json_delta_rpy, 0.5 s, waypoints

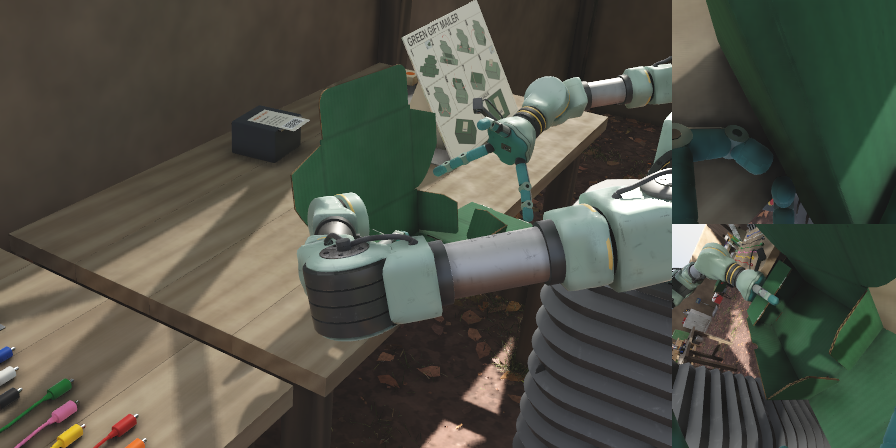R 443 -174 912, 16 91 -37, 6 -38 -92, 142, tips 0 -111 126, 97 56 127, -98 57 127. L 477 99 787, 1 -56 -83, 2 -83 56, 84, tips 0 112 126, 16 -9 108, -16 -10 108. Base. Camera -67 1107 1539, 46 -75 -48, -84 -55 5

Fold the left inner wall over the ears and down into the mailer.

{"right": {"position": {"x": 4.4, "y": 36.0, "z": -43.9}, "rotation": {"roll": -0.1, "pitch": 0.0, "yaw": -0.1}, "thumb": {"thumb_x": 0.0, "thumb_y": 0.0, "thumb_z": 0.5}, "index": {"index_x": -0.6, "index_y": -0.2, "index_z": 0.4}, "middle": {"middle_x": 0.3, "middle_y": -0.1, "middle_z": 0.3}}, "left": {"position": {"x": -0.2, "y": -0.1, "z": 0.1}, "rotation": {"roll": 0.1, "pitch": 0.0, "yaw": 0.0}, "thumb": {"thumb_x": 0.0, "thumb_y": 0.1, "thumb_z": 0.9}, "index": {"index_x": 0.1, "index_y": -0.2, "index_z": 0.2}, "middle": {"middle_x": -0.1, "middle_y": 0.4, "middle_z": -0.2}}, "base": {"forward": 0.0, "left": 0.1, "turn_left": 0.0}}
